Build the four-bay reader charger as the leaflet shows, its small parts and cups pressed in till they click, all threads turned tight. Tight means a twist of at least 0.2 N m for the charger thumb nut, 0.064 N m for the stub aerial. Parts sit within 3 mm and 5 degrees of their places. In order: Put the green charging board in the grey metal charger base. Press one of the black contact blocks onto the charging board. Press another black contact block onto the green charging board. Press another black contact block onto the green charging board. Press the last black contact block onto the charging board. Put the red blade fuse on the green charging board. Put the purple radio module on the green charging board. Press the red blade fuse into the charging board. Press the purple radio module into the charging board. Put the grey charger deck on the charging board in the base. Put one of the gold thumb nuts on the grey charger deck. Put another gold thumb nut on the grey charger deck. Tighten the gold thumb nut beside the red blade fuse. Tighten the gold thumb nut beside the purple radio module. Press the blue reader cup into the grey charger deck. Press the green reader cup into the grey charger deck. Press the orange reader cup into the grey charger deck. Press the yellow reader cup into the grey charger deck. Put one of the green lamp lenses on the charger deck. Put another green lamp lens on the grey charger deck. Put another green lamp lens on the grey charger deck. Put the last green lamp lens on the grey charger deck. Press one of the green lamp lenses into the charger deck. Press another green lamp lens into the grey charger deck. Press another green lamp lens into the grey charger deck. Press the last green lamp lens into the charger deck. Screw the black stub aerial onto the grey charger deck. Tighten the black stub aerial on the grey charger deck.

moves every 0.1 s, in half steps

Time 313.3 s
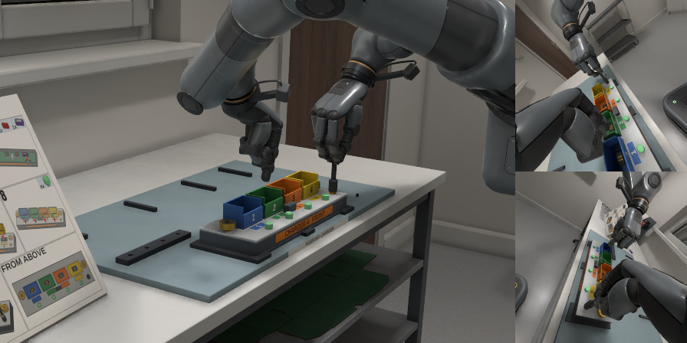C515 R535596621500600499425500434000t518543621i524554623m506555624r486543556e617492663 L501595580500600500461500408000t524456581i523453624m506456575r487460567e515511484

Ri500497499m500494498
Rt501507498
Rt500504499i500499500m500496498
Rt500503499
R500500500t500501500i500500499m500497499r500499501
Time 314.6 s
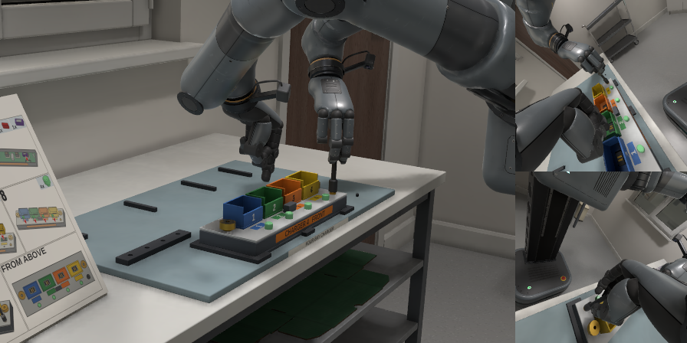C515 R535595622500600500520500402017t516530623i525563624m506564624r487540566e605512672 L501595580499600500461500408000t524456581i523453624m506456575r487460567e515511484

R494500500498384499500e403528468
R496502499500382500500
R494500498502382501500e419514455
R494500498502384501500e430504452
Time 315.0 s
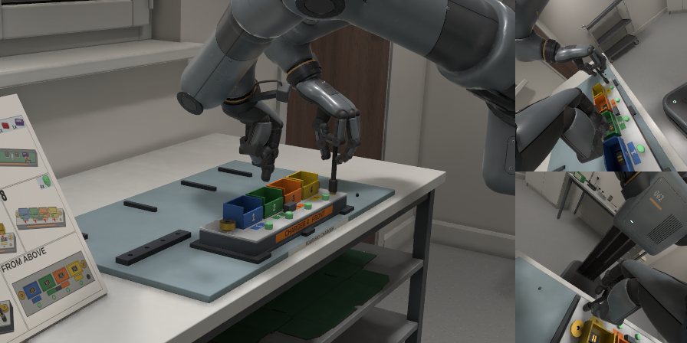C515 R534595622500600499588500453017t516530623i525563624m506564624r487540566e586518665 L501595580499600500461500408000t524456581i523453624m506456575r487460567e515511484

R497500497502382501500e442492450
R497502497502386501500e460488459
R497500497504400501500
R499500497504424501500t500504500i500498500m500496500e484492481
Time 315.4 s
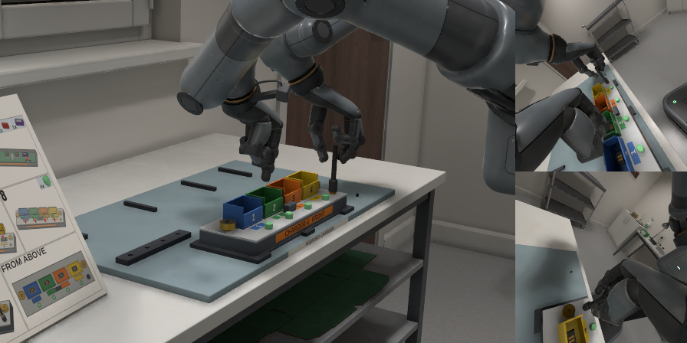C515 R533595621500600499595500530017t516530624i525563624m506563624r487540566e577517657 L501595580500600500461500408000t524456581i523453624m506456575r487460567e515511484

R500502500502458501500t500505500i500497500m500495500
Rt500505500i500497500m500495500
R500502500t500504500i500497500m500496500
R500502500502512501500i500497500
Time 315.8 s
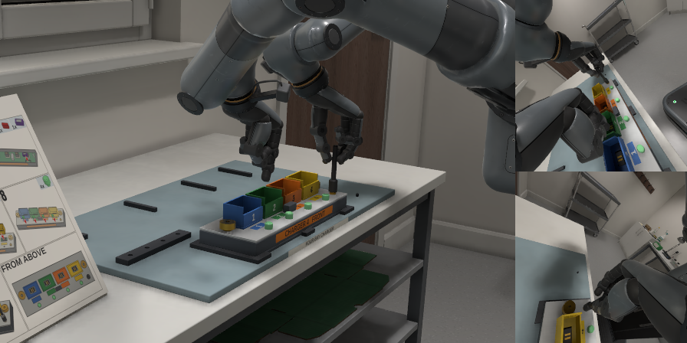C515 R533596622500600500592500540006t517536624i525560624m506558625r487540566e577516656 L501595580499600500461500408000t524456581i523453624m506456575r487460567e515511484

R500502500500542500500i500497500m500499500
R501500503500572500500t501504499i500499500m500498499e512504513
R502500505500596500500t502512495i500496498m500494497r500500498
R503500503500612500500t500499500i500499500m500499500r500500501e536498530
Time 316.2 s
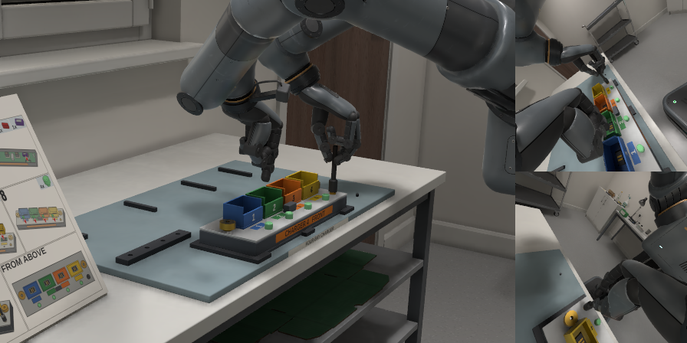C515 R533596622500600500598500481000t517540622i524556623m506556624r487540565e579517659 L501595580500600500461500408000t524456581i523453624m506456575r487460567e515511484

R506498502501616498500r500500501
R506498502500616500500i500500501e563488543
R506500502498616499500t500499501i500500501
R504498500498618499500e586478539
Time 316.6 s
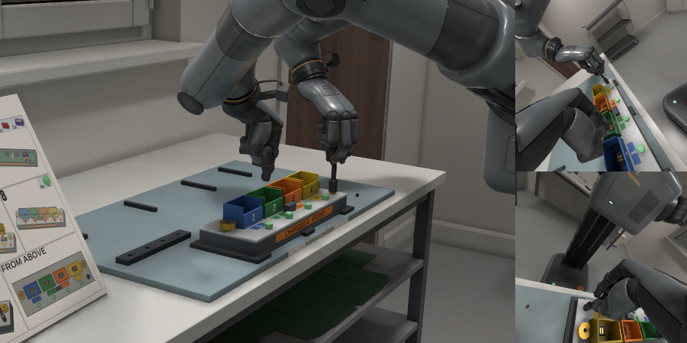C515 R534596622500600500548500412004t517536624i524557625m506557625r487540567e592515668 L501595580500600500461500408000t524456581i523453624m506456575r487460567e515511484

R506500500500618500500
R504500500502618501500t500501500e595464521
R505500498500614500500
R505500498499608502500e574444490
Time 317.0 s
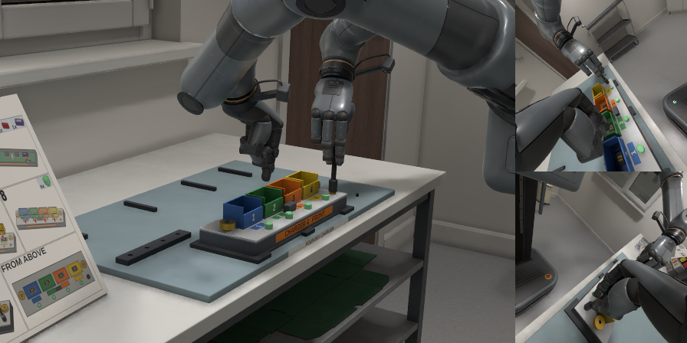C515 R535596622501600501463501407004t517537624i524557625m506558625r487540567e611508672 L501595580500600500461500408000t524456581i523453624m506456575r487460567e515511484

R503500497499592502500m500498499
R502500494499574502500e512412445
R501498496500548500500t500494500i501506500m500503499
R502496501t500493500m500506499
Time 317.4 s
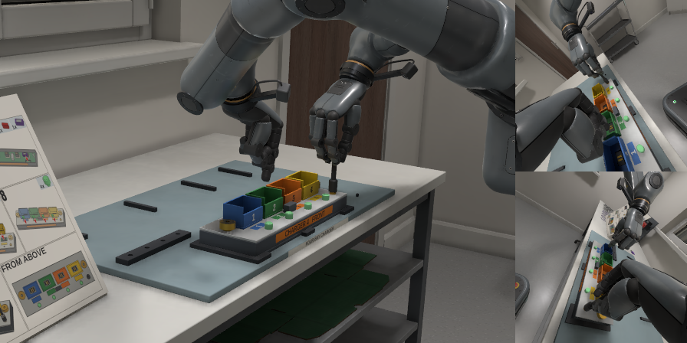C515 R535595621501600500426500433009t517534624i525560625m506559624r487540567e616492663 L501595580500600500461500408000t524456581i523453624m506456575r487460567e515511484

R502498501502482501500m500506499e508528524
R501500503500450500500m500503500e510576557
R500498506499426502500
R498498506499406502500e460572532
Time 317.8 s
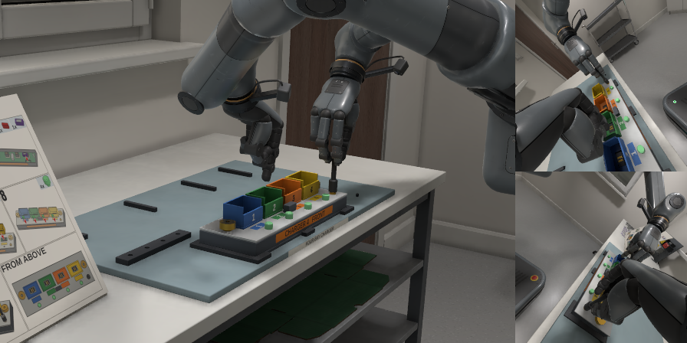C515 R535595622500600501459501409016t517531624i525563625m506564624r487540567e616504671 L501595581499600500461500408000t524456581i523453624m506456575r487460567e515511484

R497498501498392499500
R497498497498384499500e409542491
R496500500498382499500
R496500500500380500500e402524465
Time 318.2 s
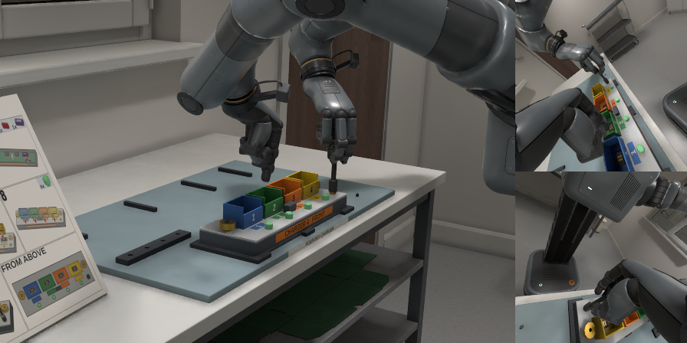C515 R535595622500600500542500409016t517531624i525563625m506564624r487540567e599514671 L501595580499600500461500408000t524456581i523453624m506456575r487460567e515512484

R496500499500382500500
R495500496500382500500e421514455
R494502498502382501500e432506453
R494500498502382501500e446492452
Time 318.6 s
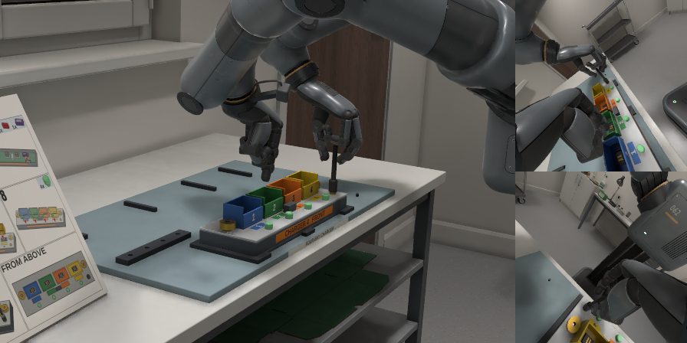C515 R533595622500600499597500476016t517530624i525563625m506564624r487540567e583517662 L501595580499600500461500408000t524456581i523453624m506456575r487460567e515511484

R497500497502388501500
R500500496502402501500e476490472
R500500496502426501500t500506500i499494500m500496501
R499500497502462501500
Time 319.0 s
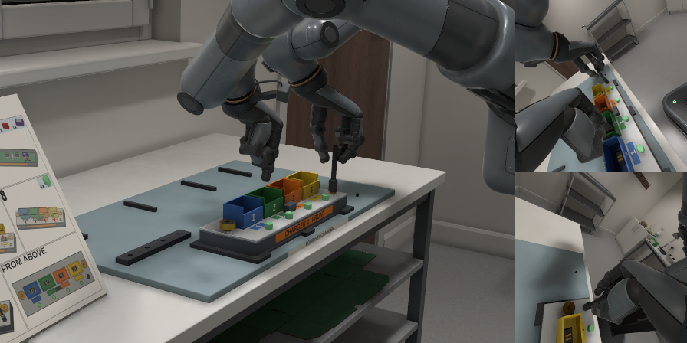C515 R533595621500600499592500539011t517533624i525560625m506562625r487540567e577516656 L501595580499600500461500408000t524456581i523453624m506456575r487460567e515511484

R500502500m500495500
Rt501504499i500497499m500498499
R500502500500512500500t500501500i500499500m500497500
R502502501500544500500m500498500
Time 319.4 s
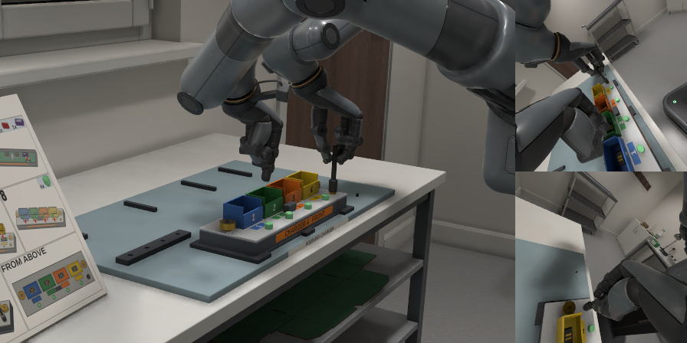C515 R533596621500600500595500533004t517537624i524557625m506558625r487540567e577516656 L501595580499600500461500408000t524456581i523453624m506456575r487460567e515511484

R501500503500576500500e510502512
R503500503500598500500
R503498503500612500500e536496530
R506500502501616498500
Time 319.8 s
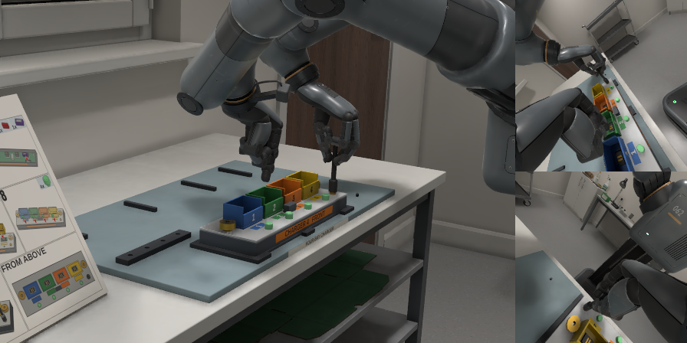C515 R534596622500600500591500458004t517537624i524557625m506557625r487540567e582516661 L501595580500600500461500408000t524456581i523453624m506456575r487460567e515511484

R506498502501616498500e563490543
R506498502500616500500
R504500500499616502500
R505500498499618502500m500498499
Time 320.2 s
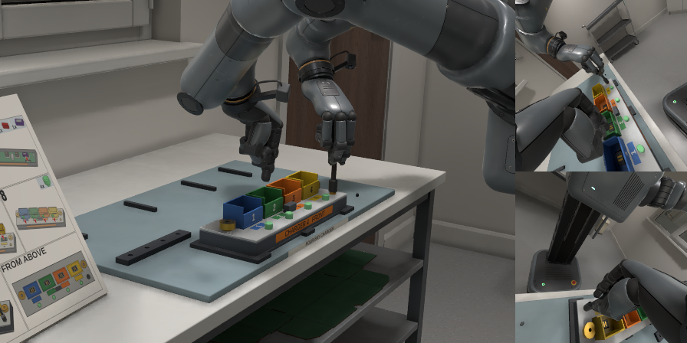C515 R535596622500600501525501403004t517537624i524557625m506557625r487540567e597514670 L501595580500600500461500408000t524456581i523453624m506456575r487460567e515511484

R505498498500614500500
R505498498500608500500
R503500499499602502500e573454493
R503500499499586502500m500497499
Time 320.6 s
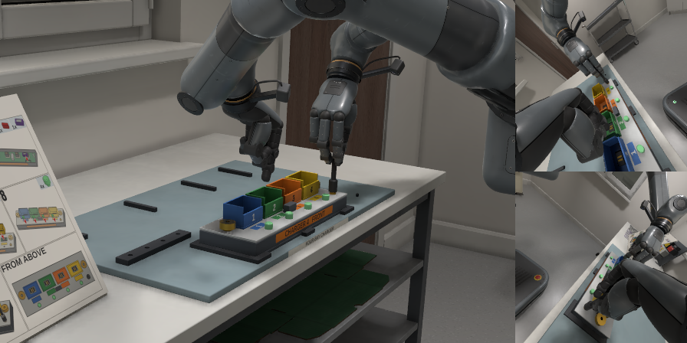C515 R535596622501600500448501414004t517537624i524557625m506558625r487540567e615507673 L501595580500600500461500408000t524456581i523453624m506456575r487460567e515511484

R503500497499570502500i500500499
R501500496499550502500m500497499
R503498497500524500500m500497499
R503500499502506501500m500497499
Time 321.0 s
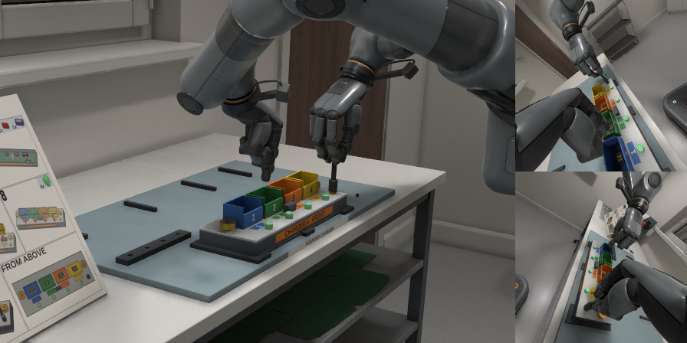C515 R535596621501600499425500434004t517537624i524557624m506557625r487540567e618496666 L501595580500600500461500408000t524456581i523453624m506456575r487460567e515511484

hold
hold
R503498499t500496500i500505501m500502499
R502498501500496500500t500494500i501506501m500505499e502506505
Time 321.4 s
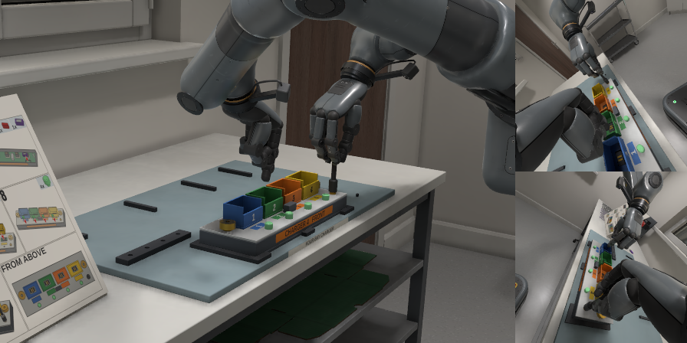C515 R535596621500600500426500433008t517535624i525559625m506558625r487540567e618495666 L501595580500600500461500408000t524456581i523453624m506456575r487460567e515511484

R502498501500472500500m500506498e506542530
R499498502500448500500m500505499
R499498504500428500500m500502501e480568535
R499498504500408500500
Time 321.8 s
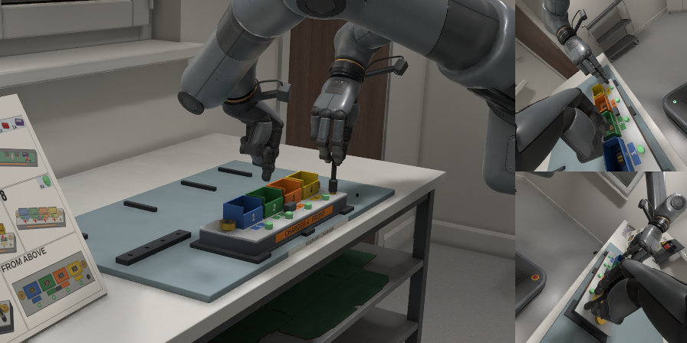C515 R535595622500600501460501408016t517531624i525563625m506564624r487540567e617506672 L501595581499600500461500408000t524456581i523453624m506456575r487460567e515511484

R497498501498396499500e427548507
R496498500498388499500
R494498500498384499500e402530476
R496500500500382500500
